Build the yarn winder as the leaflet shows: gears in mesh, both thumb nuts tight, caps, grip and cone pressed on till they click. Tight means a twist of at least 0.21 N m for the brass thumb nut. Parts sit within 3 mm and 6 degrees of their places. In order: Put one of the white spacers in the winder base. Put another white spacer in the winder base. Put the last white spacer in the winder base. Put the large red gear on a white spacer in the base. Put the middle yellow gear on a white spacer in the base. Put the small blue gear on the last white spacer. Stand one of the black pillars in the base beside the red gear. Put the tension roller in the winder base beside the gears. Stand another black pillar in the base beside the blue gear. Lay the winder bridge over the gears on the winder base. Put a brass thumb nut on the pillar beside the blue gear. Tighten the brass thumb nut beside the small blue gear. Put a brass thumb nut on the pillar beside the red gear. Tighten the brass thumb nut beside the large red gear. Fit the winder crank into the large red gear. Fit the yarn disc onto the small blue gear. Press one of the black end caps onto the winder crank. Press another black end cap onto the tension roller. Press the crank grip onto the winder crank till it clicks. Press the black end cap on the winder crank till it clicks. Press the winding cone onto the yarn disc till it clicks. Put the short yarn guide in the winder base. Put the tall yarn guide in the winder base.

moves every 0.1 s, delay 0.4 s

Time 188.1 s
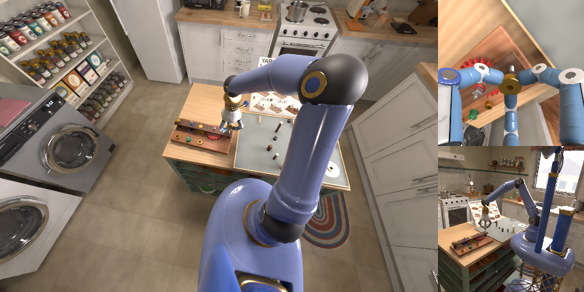C560 R515649363500600500514500401022t500481631i515509631m482510631e550540305

R500512499500500501500
R499510500
R500507500
hold
hold
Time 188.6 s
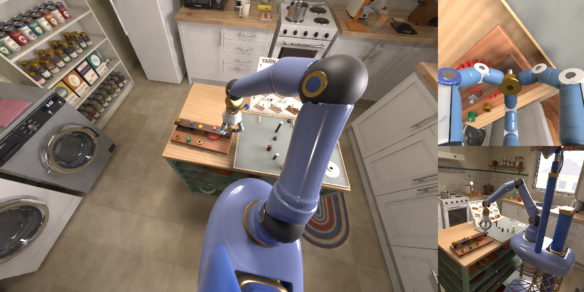C560 R515653362497600499514500401022t500481631i515509631m482510631e551541306

hold
R500504500
R500507500500504500500
R500505499500525500500
R500501499500548500500
R500501499500560500500
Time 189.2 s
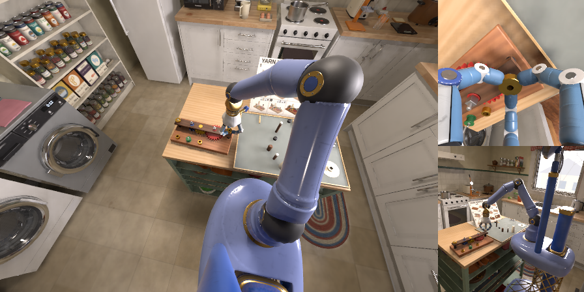C560 R515655362497600499514500401022t500481631i515509631m483510631e551542308

R499500499500561500500
R499500499500562500500
R499500499500562500500
R499500500499563500500
R499500500499561500500
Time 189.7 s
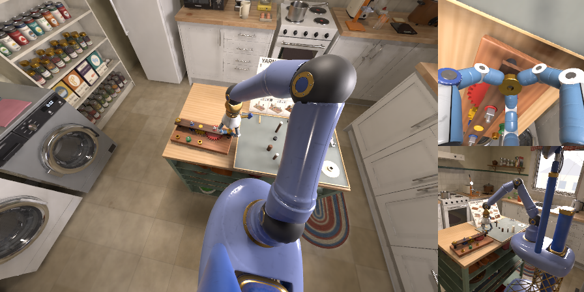C560 R515657362497600501458500409021t500482630i515509631m483510631e547541307

R499500501500561500500
R499500501500562500500e479500496
R499500501500562500500
R499500501499562500500m523487481
R500500501499562500500
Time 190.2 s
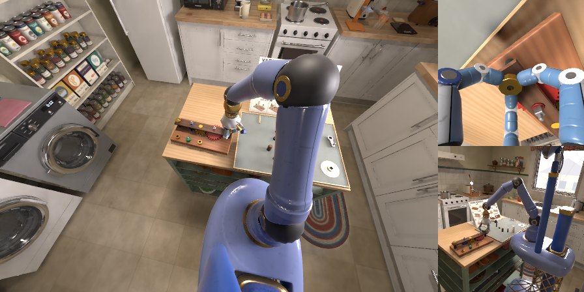C560 R514657361499600502401499487021t500482630i515509631m483510631e538539304

R500500501500562500500
R500500501500562500500
R501500501500562501500
R501500501500562501500
R501500500500562500500
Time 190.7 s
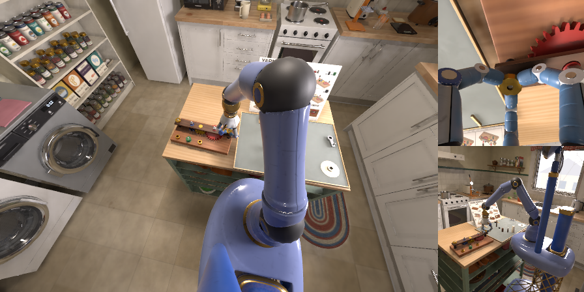C560 R514657362501600501455500589021t500481630i515509631m483510631e528540302

R501500500500562500500
R501500499500562500500
R501500499500562501500e482505495
R500500499500562500500
R500500499500561500500
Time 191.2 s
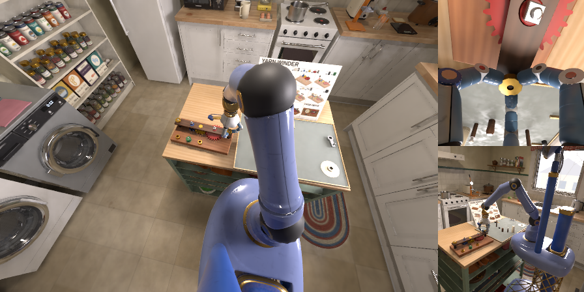C560 R514657362501600499561500580021t500481630i515509631m483510631e521541301

R500500499500561500500
R500500498500562500500
R499500498500563500500
R499500498500562499500
R498500499500557499500
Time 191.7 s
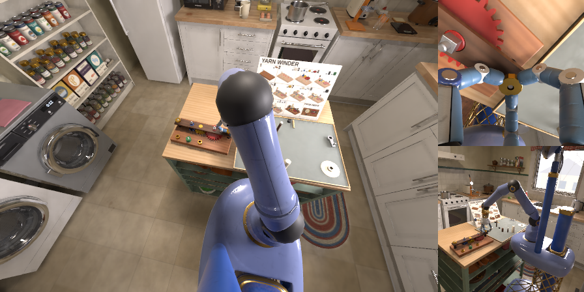C560 R514657362500600499598500480021t500482630i515509631m483511631e512544299

R498500499500536500500
R498500499500515500500
Ri478493485m522486480
hold
Rt500510493i483493489m517488486
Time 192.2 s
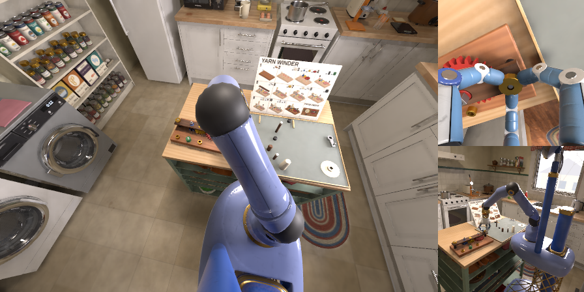C560 R515657362500600500527500404022t500482630i516509631m484511631e502547296

Rt500504498i493498497m507496496
Rt500499500i500499500m501500500
Rt500499500i500501500m500501500
Rt500499500i500501500m499501500
Rt500498499i500501499m498501499
Rt500495500i504503500m495502500
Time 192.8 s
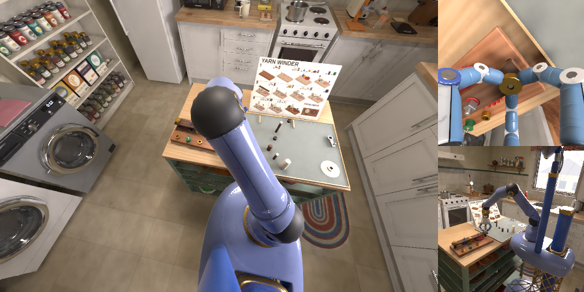C560 R515657362500600500513500401024t500480631i517509632m483511631e501548296

Rt500494501i504504500
Rt500496501i504504500m497501501
Rt500499501i502502500m498500501
R501500500500496500500
R501500500500475500500i500500501
R501500499500452500500
R501499499500440500500
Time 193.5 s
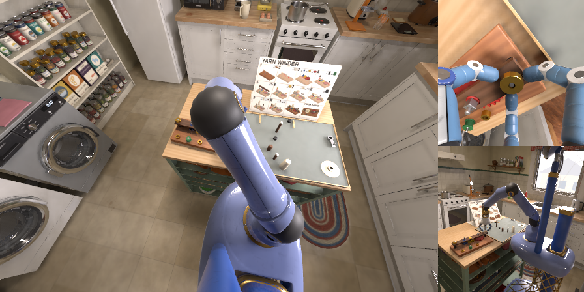C560 R514657362500600500514500401035t500474632i522513632m479513631e501548296

R500499500500438500500
R500499500500438500500
R501499500500438500500
R501499500500438500500
R501500500500439500500
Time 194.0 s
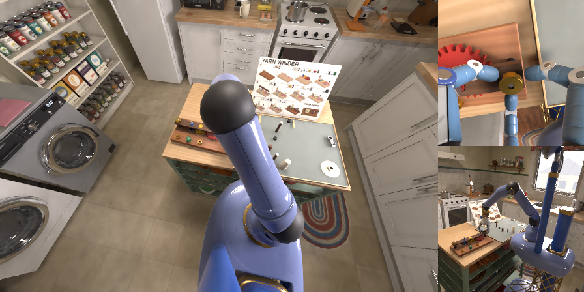C560 R514657362500600500565500424037t500474632i523514633m477513632e507545297

R500500500500438501500e515496503
R501499500500438501500
R500499500500438500500
R501499501500438500500
R500500501500438500500
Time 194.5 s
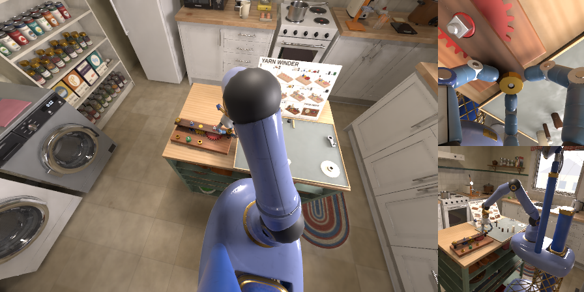C560 R515657362501600500597500526037t500474632i523514633m477513632e517542299

R500500500500438500500
R500499500500438500500
R500499500500439500500
R500500500500438500500
R500500500500438500500
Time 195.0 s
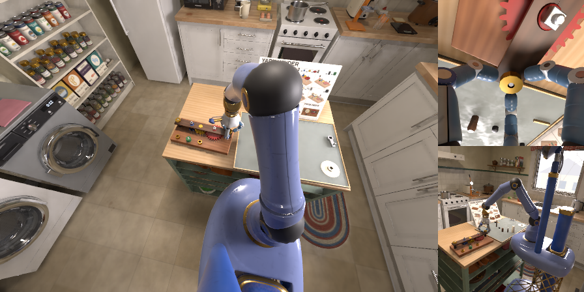C560 R515657362500600500519500598037t500474632i523514633m477513632e525540301

R500500500500438500500
R500500500500439500500
R500500500500438499500
R500499500500438499500
R500499500500438500500
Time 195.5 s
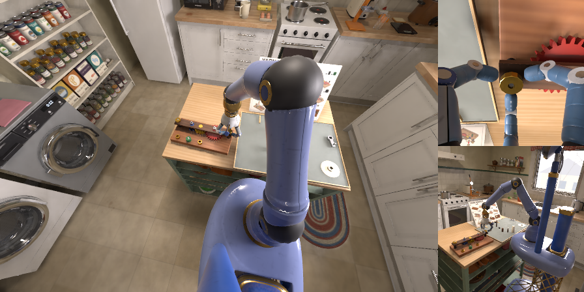C560 R515657362500600500420500559037t500474632i523514633m477513632e533540303

R500499500500438500500e513501504
R500500499500439500500
R500500499500438500500
R500500500500438500500
R501500500500442500500t500502500i497498499m502499500
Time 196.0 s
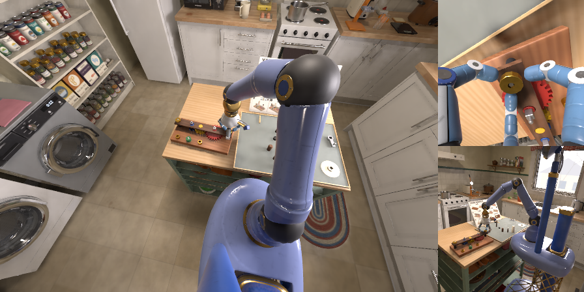C560 R514656362500600500411500454037t500474632i523514633m477513632e541540306

R500500500500463500500t500505500i496497499m504498500
Ri496497500
R500499500500498500500i496498500m504498500
Rt500503500i496498500m504498500
Ri496498500m504498500
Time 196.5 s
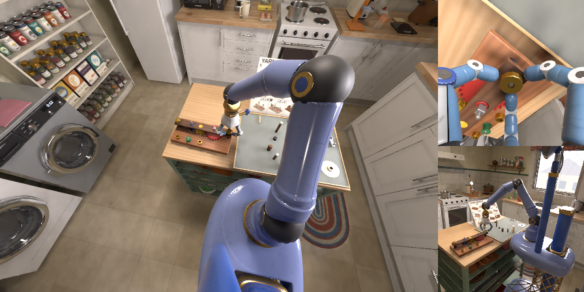C560 R514657362500600500501500400036t500474632i523513633m477513632e548542308

R500500500t500501499i496498498m503498498
Rt500508494i487493491m512493491
Rt500514490i480488483m520488483
Rt500516489i478488481m522487481
R500499500500504500500i479489483m521488483
R500499500500525500500t500514491
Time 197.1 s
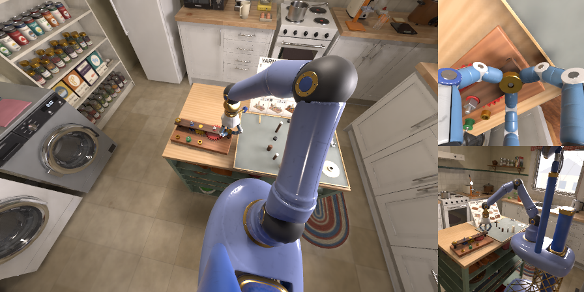C560 R514656362500600500514500401026t500479633i518510633m482510633e549543309

R500499500500547500500
R500499500500559500500m521487483
R500499500500562500500
R500499500500563500500
R500499500500562500500
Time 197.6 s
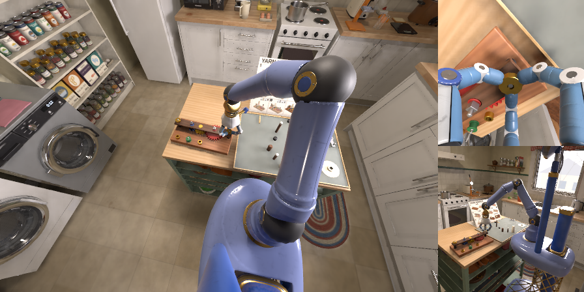C560 R514657362500600500500500400022t500481631i517508631m484510631e548542308

R500499500500561500500e481498494
R500499500500562500500
R500499500500562500500
R500499500500563500500i478491484
R500499500500562500500
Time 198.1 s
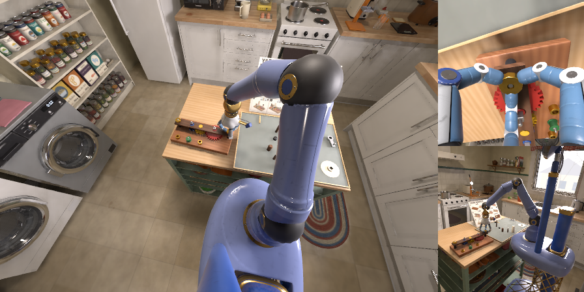C560 R514657362500600500411500455022t500481631i517508631m484510631e541540306

R501499500500562500500
R501499500500562501500
R501499500500562501500
R501499500500561500500
R501499500500561500500
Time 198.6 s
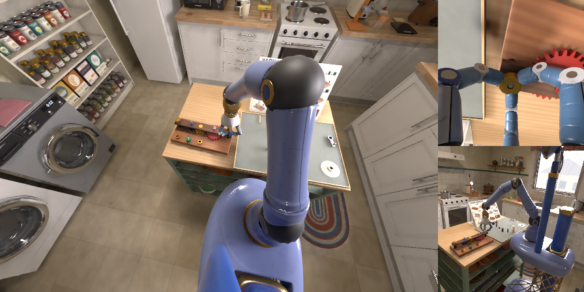C560 R514657362500600500420500561022t500481631i517508631m484510631e532540303

R501499500500562500500
R501499500500563500500i478491483m520486483e482502495
R501499500500562500500
R501499499500562500500
R501499499500561500500
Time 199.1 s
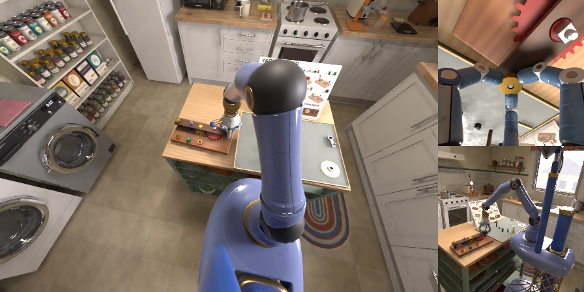C560 R514657362500600500508500600022t500481631i517508631m484510631e525540301

R500499499500562500500
R500500499500562500500
R500500499500561500500
R500500499500562500500e479508494
R500500499500562500500
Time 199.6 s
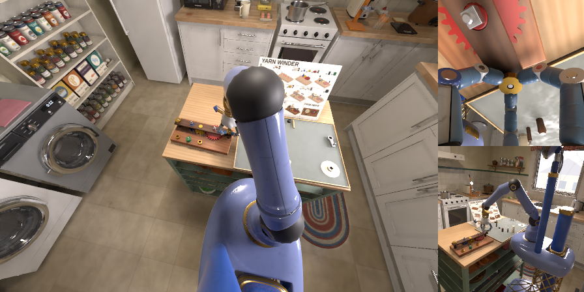C560 R515657362500600500597500524022t500481631i516508631m483509631e516542299

R500500499500562500500
R500500500500557500500
R500499500500536499500
R499499500500514499500
hold
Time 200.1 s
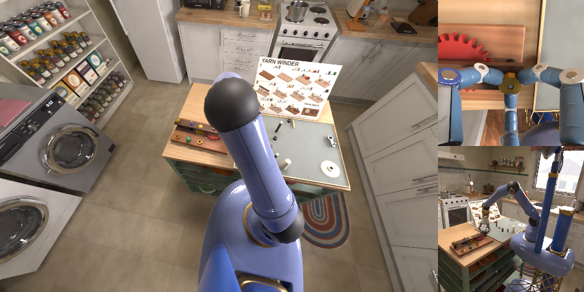C560 R515657362499600500564500423022t500481631i516509631m483509631e506546297

hold
Rt500511494i483493489m517490488
Rt500504498i493497497m506496497
Rt500499500i499500500m500500501
Rt500499500i500500499m499500500
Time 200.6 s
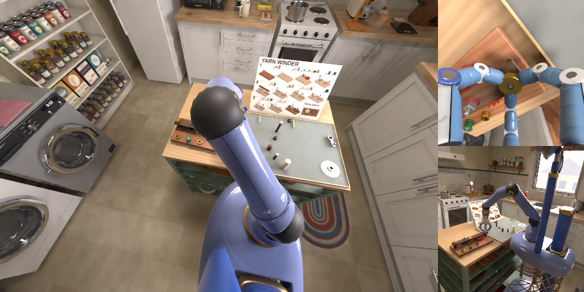C560 R515657362500600500514500401022t500481631i516509631m483509631e501548296

Rt500498499i501500499m499500499
Rt500498499i501501499m499500499
Rt500495500i504502499m496502499
Ri504503500m495503500
Rt500497501i504503501m497502501
Rt500499501i502502501
R501500500500496500500
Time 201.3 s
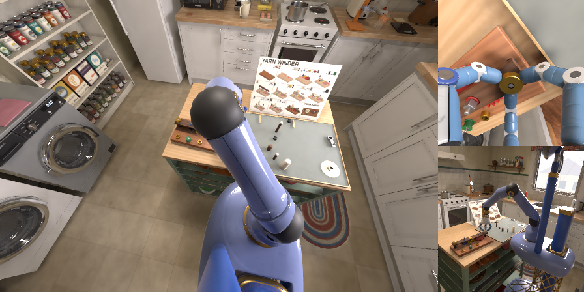C560 R515657362500600500514500401028t500477631i519510632m481510631e501548296

R501500500500476500500
R500500500500453500500
R500500500500440500500m500501500
R500499500500438500500
R500499500500438500500
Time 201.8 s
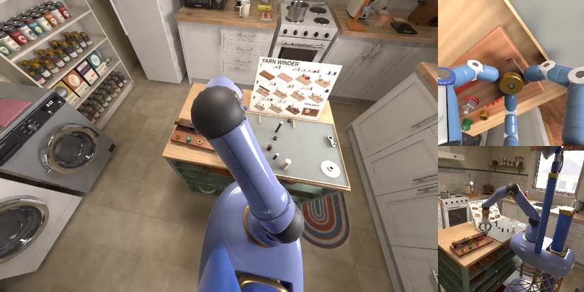C560 R515657362500600500517500401037t500474632i523513632m477513632e501548296

R501499500500438500500
R500499500500438500500
R500500500500438500500
R500499500500438500500
R501499500500439500500
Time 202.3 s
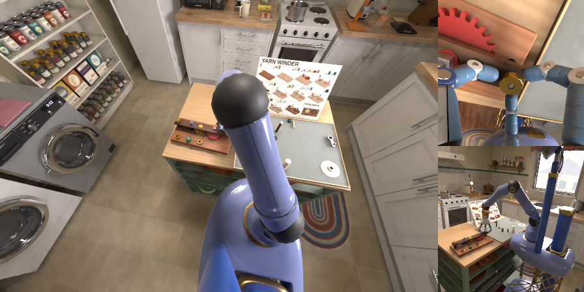C560 R514657362500600500596500471037t500474632i523513632m478514632e511544298

R500499500500439500500e513497504
R500500499500438500500
R500500499500438500500
R501500500499438500500
R501500500499438500500
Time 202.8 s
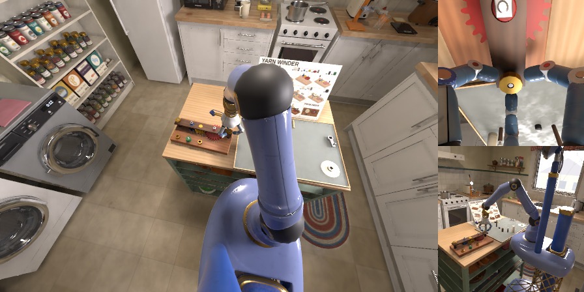C560 R515657362500600500568500573037t500474632i523513632m477514632e520541300

R500500500500439500500
R500499500500438500500
R500499500500438500500
R500500500500438500500
R500500500500438500500
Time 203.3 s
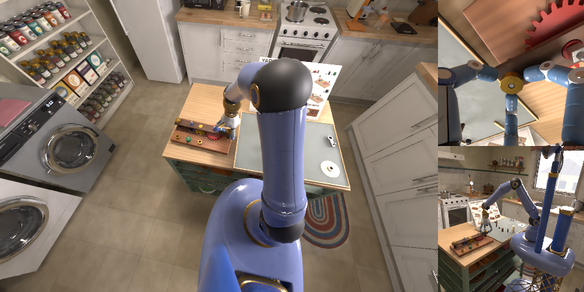C560 R515657362500600500464500593037t500474632i523513632m477514632e528540302

R500500500500438500500
R500500500500439500500
R500500500500438500500e512502503
R500500500500438500500
R500500500500438500500
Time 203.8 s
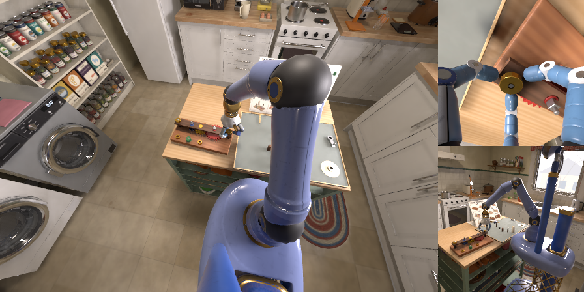C560 R514657362500600500402500519037t500474632i523513632m477514632e536540304

R501499500500438500500
R500499500500439500500
R500500500500443500500t500503500i498499500m502498500
R500500500500463500500t500505500i496498500m504497500
R500500500500485500500
